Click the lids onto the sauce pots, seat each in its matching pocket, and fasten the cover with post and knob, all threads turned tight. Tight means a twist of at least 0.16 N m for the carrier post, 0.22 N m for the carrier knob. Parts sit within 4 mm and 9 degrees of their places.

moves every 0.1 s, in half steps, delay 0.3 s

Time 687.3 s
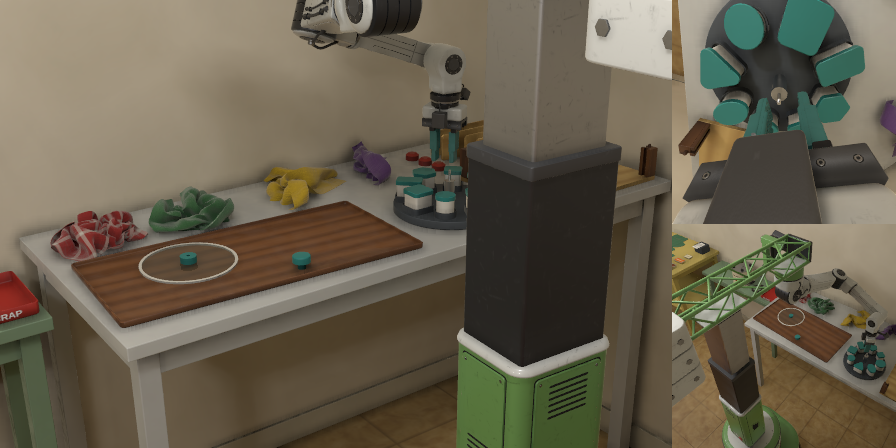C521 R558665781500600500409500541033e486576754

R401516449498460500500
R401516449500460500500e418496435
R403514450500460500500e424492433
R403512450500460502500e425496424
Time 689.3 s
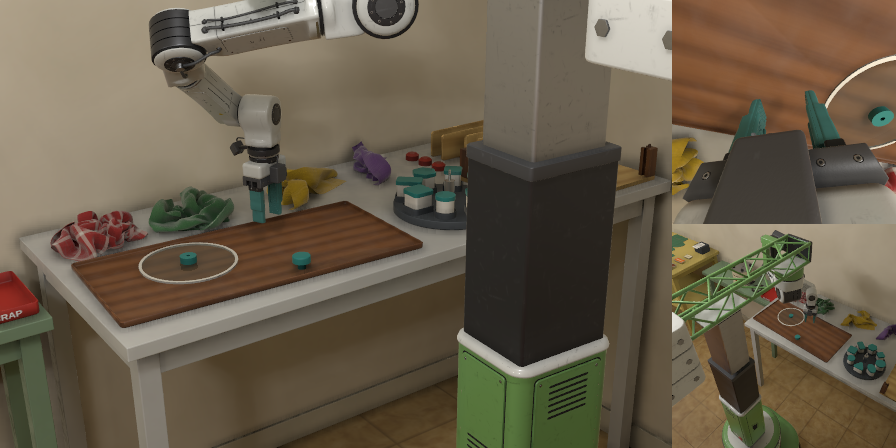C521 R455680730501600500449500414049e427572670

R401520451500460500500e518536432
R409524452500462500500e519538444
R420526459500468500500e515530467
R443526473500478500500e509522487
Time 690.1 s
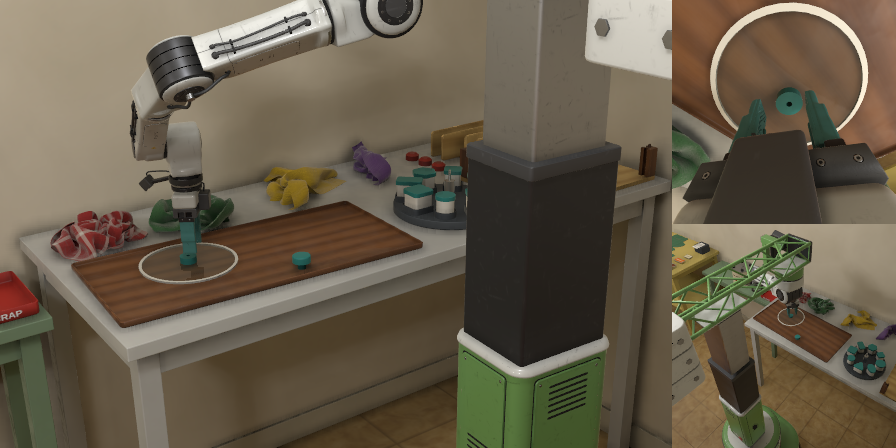C521 R418689711501600500499500400049e432580647

hold
R500500500
hold
R500508502
R500516502
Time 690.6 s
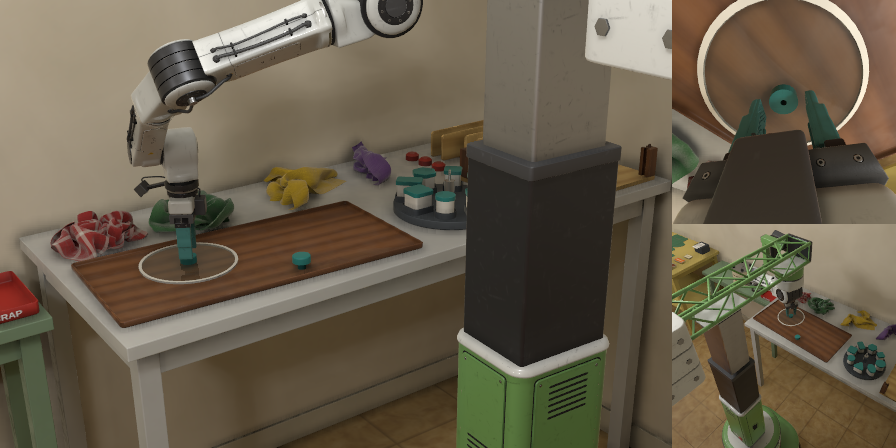C521 R416691710500600500502500400049e432581647

R500520502
R500516500500500500475
R500510500
hold
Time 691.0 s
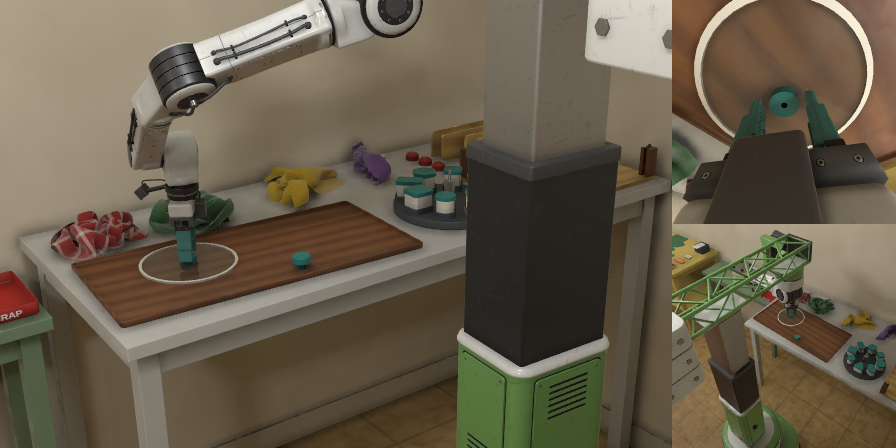C521 R416693710500600500502500400049e433582647

R500502500
hold
hold
hold
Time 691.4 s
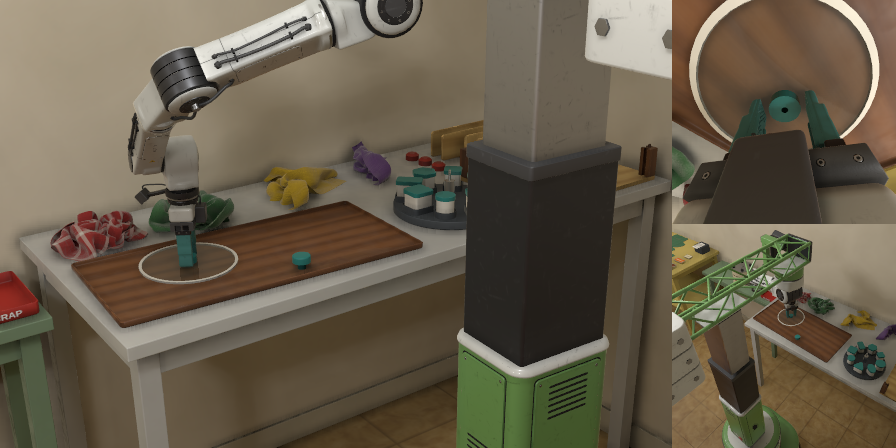C521 R416695710500600500502500400045e433584648

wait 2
R506488503500498500500
R515476507500494500500
R538466519500486500500
R563464532500476500500
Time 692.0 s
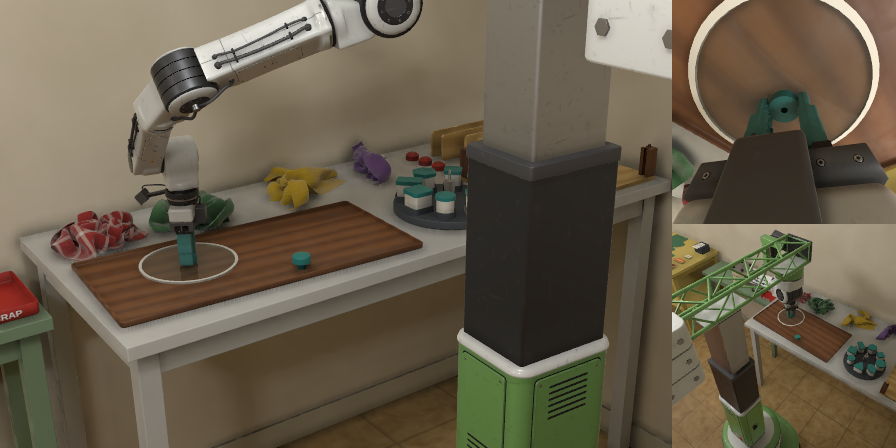C521 R416695710500600500502500400033e433584648

R586468542500468500500e488482527
R595472548500464500500
R599474549500462498500
R601478549500462498500
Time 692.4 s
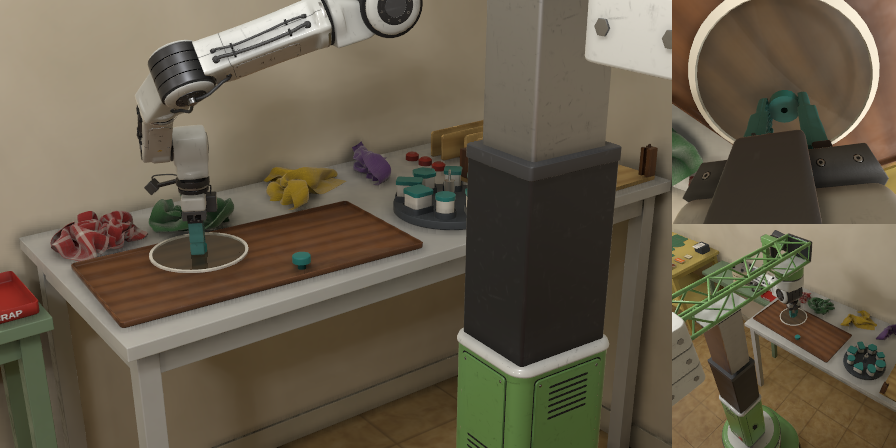C521 R424690714500600500512500401033e432581648

R601480549500462500500
R599482551500462500500
R599482551500460500500
R601482551500460498500e510536565
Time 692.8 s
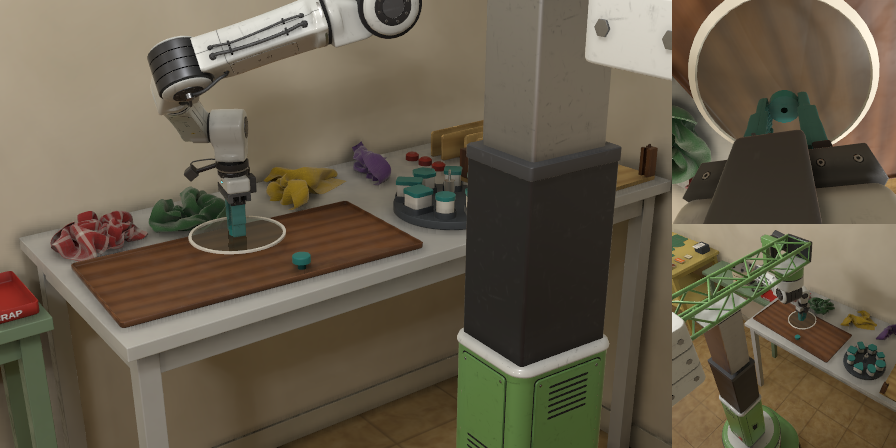C521 R444684724500600500538500408033e431581656

R601480549500462498500
R601480549500462500500
R601482549500462500500
R601482551500462500500
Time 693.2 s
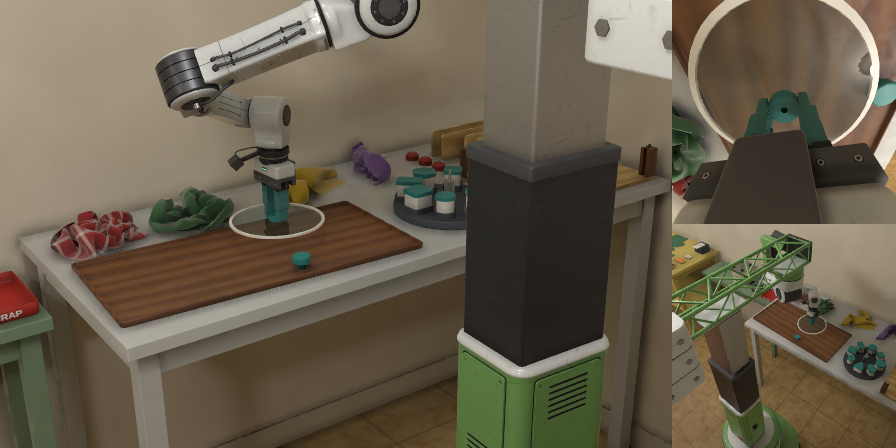C521 R465681735500600500563500422033e432588667

R601482551500462500500
R601482549500460500500
R599482549500460500500e550542582
R599480549500462500500e556538583
